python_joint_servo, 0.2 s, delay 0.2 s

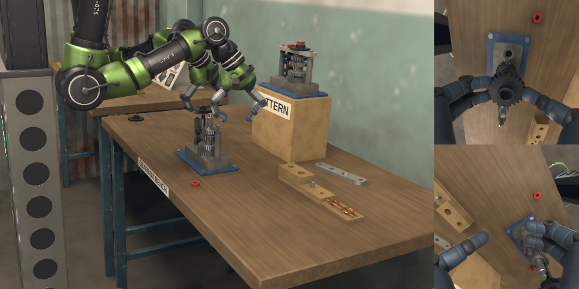R joints 1 -21 136 -17 -79 -156, 372 -259 178, 0 0 -100, -89 46 0, 48, tips 0 -33 130, 12 32 131, -12 32 131. L joints -51 -2 115 -30 -86 -133, 371 -56 151, 0 0 -100, 100 1 0, 40, tips 0 29 129, 12 -28 131, -12 -28 131. Torso joints 761. Base. Camera -224 -1330 529, 43 84 -32, 90 -44 3
right.servo_j([0.018, -0.361, 2.374, -0.300, -1.378, -2.717])
right.gripper.move(0.048)
right.move_thumb(0.000, -0.033, 0.130)
right.move_index(0.012, 0.032, 0.131)
right.move_middle(-0.012, 0.032, 0.131)
left.servo_j([-0.899, -0.037, 2.007, -0.528, -1.505, -2.326])
left.gripper.move(0.040)
left.move_thumb(0.000, 0.029, 0.129)
left.move_index(0.012, -0.028, 0.131)
left.move_middle(-0.012, -0.028, 0.131)
torso.move(0.761)
base.move(0.000, 0.000, 0.000)

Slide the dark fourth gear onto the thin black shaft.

left.servo_j([-0.902, -0.055, 1.973, -0.538, -1.457, -2.296])
left.gripper.move(0.025)
left.move_thumb(0.000, 0.019, 0.126)
left.move_index(0.012, -0.019, 0.128)
left.move_middle(-0.012, -0.019, 0.128)
